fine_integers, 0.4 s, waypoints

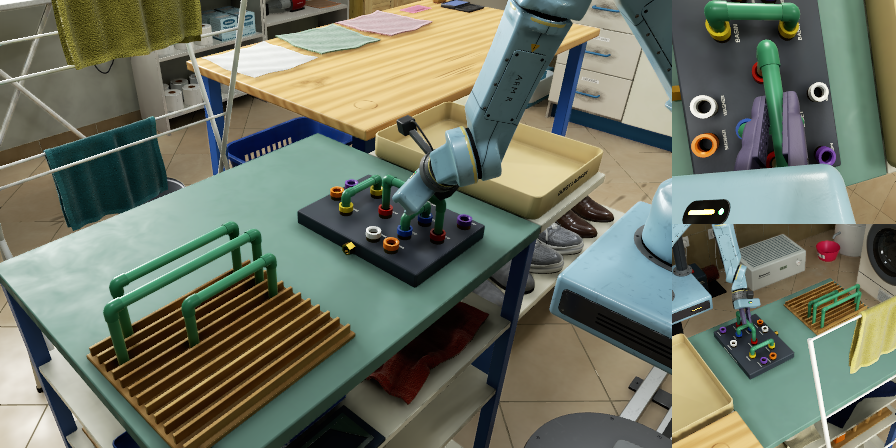R 462 222 113, 72 -25 -65, 1 -93 37, 13. Camera -71 953 612, 59 -60 -54, -71 -70 0
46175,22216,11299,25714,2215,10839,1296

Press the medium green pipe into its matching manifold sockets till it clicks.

46253,22188,9472,25717,2227,10844,0
